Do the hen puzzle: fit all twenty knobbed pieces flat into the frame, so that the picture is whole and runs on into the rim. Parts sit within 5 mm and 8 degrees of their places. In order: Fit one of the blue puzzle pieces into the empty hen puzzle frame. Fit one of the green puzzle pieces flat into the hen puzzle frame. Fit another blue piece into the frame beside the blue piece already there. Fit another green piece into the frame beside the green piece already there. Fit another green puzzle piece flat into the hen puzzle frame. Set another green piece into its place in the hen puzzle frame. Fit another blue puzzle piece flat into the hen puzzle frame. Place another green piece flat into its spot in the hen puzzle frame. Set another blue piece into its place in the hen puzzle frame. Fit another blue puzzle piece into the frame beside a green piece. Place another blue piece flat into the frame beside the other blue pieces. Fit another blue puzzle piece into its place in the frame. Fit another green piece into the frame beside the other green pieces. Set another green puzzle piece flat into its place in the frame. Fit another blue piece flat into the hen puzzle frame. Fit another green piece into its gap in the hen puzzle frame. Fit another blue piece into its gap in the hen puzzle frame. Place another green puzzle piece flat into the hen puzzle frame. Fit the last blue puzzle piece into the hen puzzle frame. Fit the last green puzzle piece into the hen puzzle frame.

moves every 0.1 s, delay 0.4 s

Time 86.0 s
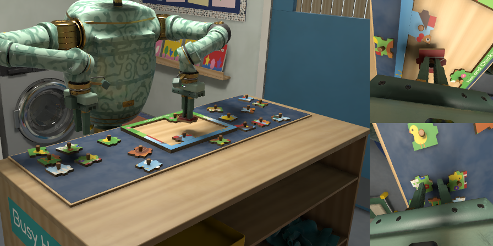C520 R421620559501600500575499433029e349558576 L502621604500600501430499572011e530556666

R490514490499501500500 L491516494
R497512497 L498515498500501501500
R499509500 L500511500
L500506501
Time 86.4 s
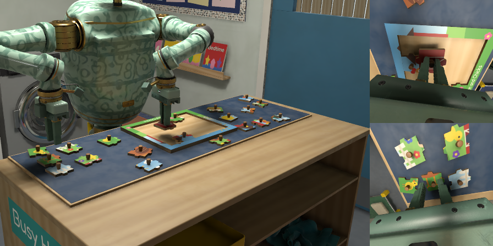C520 R407622545500600500571500430029e344559579 L487624594500600501448499585011e518558658

hold
hold
R500506500 L501502501
R500511500 L502503500
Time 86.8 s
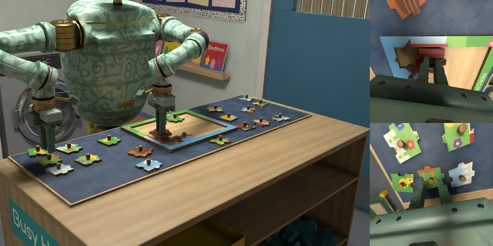C520 R405627542500600500571499429029e344559580 L485630592500600501451499587011e515562656

R500513500 L501504500
R500513501 L500504500
R500510501 L500505500
R500507500500500500471 L499506500
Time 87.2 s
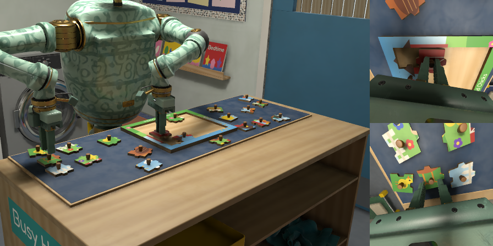C520 R405627542500600499570499429029e344559580 L485630592500600501450499587011e515562656

L499505501
L500504501
hold
hold
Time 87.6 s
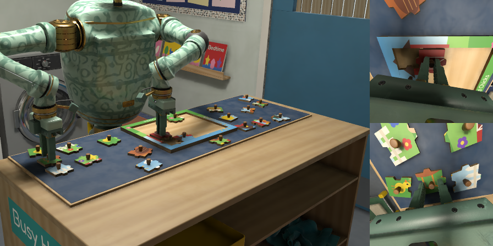C520 R405633542500600500570499429029e345560579 L485632592500600501450499587011e515563656

hold
hold
R500494501 L500501500
R500486501 L500501500500500500517
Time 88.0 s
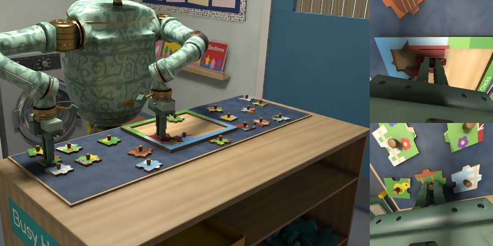C520 R405633542500600500571500429011e345560579 L485633592500600501450499587011e515563656

R502479502500501500500
R504476505500503500500
R511478512500506500500 L499500500
R519483520500510500500 L499498500
R528491528500515500500 L500494501
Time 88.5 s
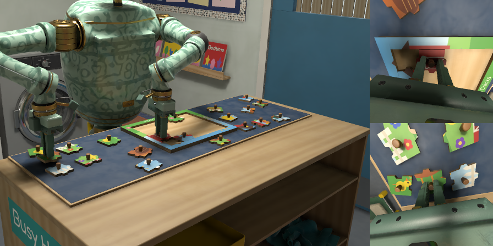C520 R405629542500600499570499429011e345560579 L485633592500600501450499587028e515563656

R534498534501519500500 L500489501
R537501537501520500500e520498485 L502483503
R538501538500521500500 L504479507
R539501539500521499500 L510481517500501500500
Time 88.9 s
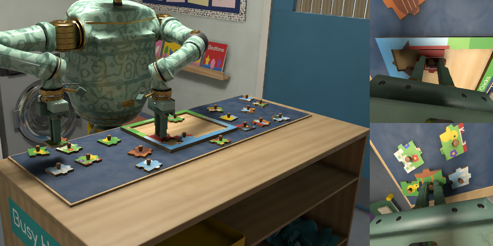C520 R413620550500600499559499419011e346559578 L485631592500600501450499587028e515563656

R539501540500521499500 L517486527
R539501539500521500500 L526493539500502500500e542495528
R538501539501521500500 L532498548501503500500
R538501540501521499500 L535501552501503500500
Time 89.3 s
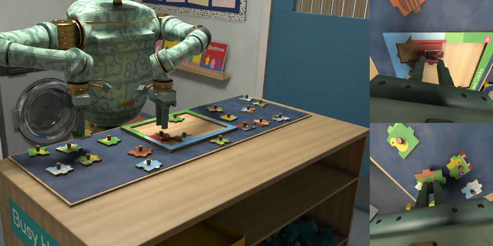C520 R428620567500600499531499405011e357559572 L487623595500600500451500587028e520557659

R538501539500521499500 L535502554501503500500
R538501539500521500500e553506490 L536502555501502500500
R538501539500522500500 L537501555501502500500
R538500539500522499500 L536501555501503500500
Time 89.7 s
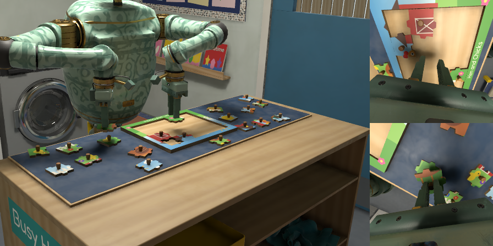C520 R444620585500600499500499400011e375561565 L499621614500600500454500589028e538554674

R538501539500521499500 L535502555501503500500
R537501539500521499500 L535502554501503500500
R537501538500521500500 L536502554501503500500
R537501537500521500500 L536501553501503500500
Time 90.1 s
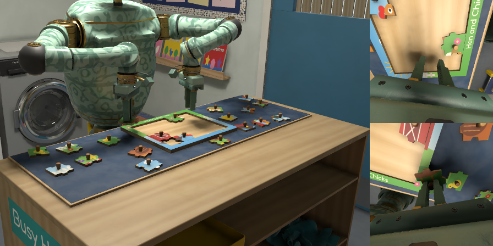C520 R460620602500600498469498405011e399564564 L514621638500600500458500591028e552553698

R535502536500520499500 L534502551
R529507531500516499500 L528506544501502500500
R522512523500512499500 L521510534
R514516514500508499500 L513513521
